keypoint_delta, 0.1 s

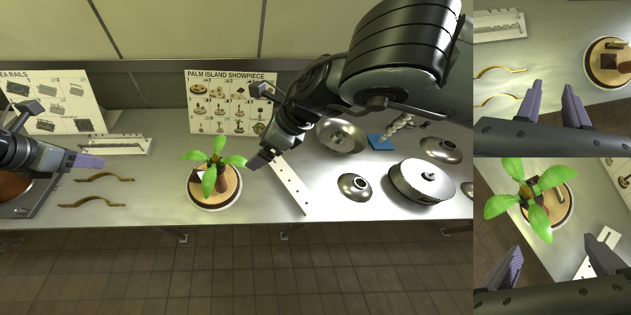R 58 326 247, -35 92 16, 40 0 92, 94. L -383 351 228, 14 89 43, 95 0 -30, 32. Base. Camera 634, 0 83 56, 100 0 0

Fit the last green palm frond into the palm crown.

R526492497500503513529504498 L500500500 B500500500
